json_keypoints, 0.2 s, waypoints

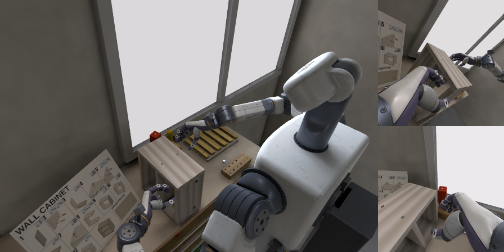R 529 -32 242, -1 59 -81, 99 9 6, 58, tips 15 10 124, 21 83 125, 4 83 125, -12 84 121, -28 85 109. L 372 184 228, -22 -94 -26, -97 23 0, 36, tips 15 -21 124, 24 -72 125, 6 -72 125, -10 -40 66, -21 -39 60. Base. Camera -71 545 1031, 54 -55 -64, -69 -73 4
{"right": {"points": [530.4, -103.4, 338.5, 490.8, -35.7, 239.7, 568.1, -28.7, 244.1], "thumb": [14.7, 10.4, 124.4], "index": [20.9, 83.1, 125.4], "middle": [4.2, 83.4, 125.3], "ring": [-12.4, 84.0, 121.3], "little": [-27.6, 85.3, 109.0]}, "left": {"points": [399.1, 297.1, 258.7, 345.2, 190.7, 227.8, 399.8, 177.8, 227.7], "thumb": [15.1, -21.3, 124.2], "index": [23.8, -72.3, 125.1], "middle": [6.5, -72.4, 124.8], "ring": [-9.7, -40.0, 66.2], "little": [-21.0, -38.7, 59.9]}, "base": [0.0, 0.0, 0.000]}

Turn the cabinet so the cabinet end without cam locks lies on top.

{"right": {"points": [490.0, -119.1, 320.1, 448.2, -34.5, 236.2, 526.1, -28.9, 239.5], "thumb": [14.6, 10.4, 124.4], "index": [21.2, 83.6, 125.8], "middle": [4.2, 83.2, 125.2], "ring": [-12.4, 84.4, 121.4], "little": [-27.8, 85.2, 109.1]}, "left": {"points": [399.2, 297.1, 258.7, 345.2, 190.7, 227.9, 400.1, 177.7, 227.9], "thumb": [14.5, -20.5, 124.2], "ring": [-9.7, -40.1, 66.2], "little": [-20.8, -38.7, 59.9]}, "base": [0.0, 0.1, 0.000]}
